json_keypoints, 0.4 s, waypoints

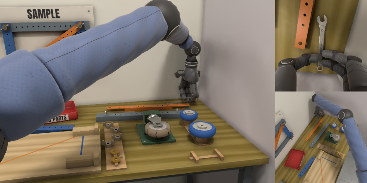R 720 -1001 16, 6 0 -100, 100 -5 6, 4, tips 0 -15 158, 15 12 160, -15 11 160. Base. Camera -316 -415 434, 91 -28 -30, -30 -96 -2
{"arm": {"points": [712.7, -1000.9, 135.8, 708.1, -1000.6, 15.3, 732.3, -1001.8, 16.8], "thumb": [0.0, -15.3, 158.4], "index": [15.2, 11.6, 160.5], "middle": [-15.2, 11.3, 160.4]}, "base": [0.0, 0.0, 0.000]}

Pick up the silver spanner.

{"arm": {"points": [715.8, -1000.1, 131.5, 709.1, -1001.2, 11.3, 729.1, -1002.3, 11.9], "thumb": [0.0, -8.3, 154.3], "index": [15.2, 5.1, 157.0], "middle": [-15.2, 6.2, 157.2]}, "base": [0.2, 0.6, 0.001]}
